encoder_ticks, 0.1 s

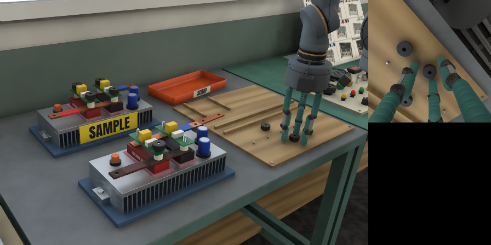R joints 51 68 42 134 -1 5 -121, 28 -357 26, 0 0 -100, 0 100 0, 41. Torso joints 802. Camera 829 139 494, -58 -68 -45, -78 63 6
2633,2817,2522,3573,2040,2107,674,41,802

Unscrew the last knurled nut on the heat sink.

2634,2816,2515,3575,2037,2113,674,41,802
